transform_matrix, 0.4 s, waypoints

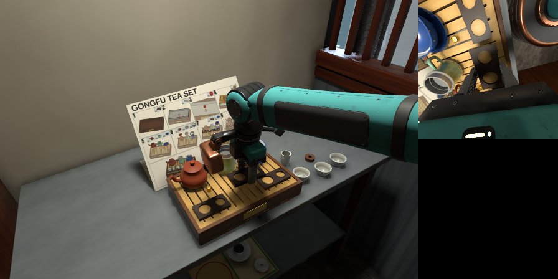R 535 99 927, 0 -1 -100, -100 3 0, 49. Camera 76 397 1425, 76 -32 -57, -42 -90 -6
matrix: -0.034 -0.999 0.004 0.535 -0.999 0.034 -0.008 0.099 0.008 -0.004 -1.000 0.927; gripper: 0.049

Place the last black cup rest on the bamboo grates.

matrix: 0.059 -0.998 0.001 0.532 -0.998 -0.059 0.002 0.109 -0.002 -0.001 -1.000 0.889; gripper: 0.044
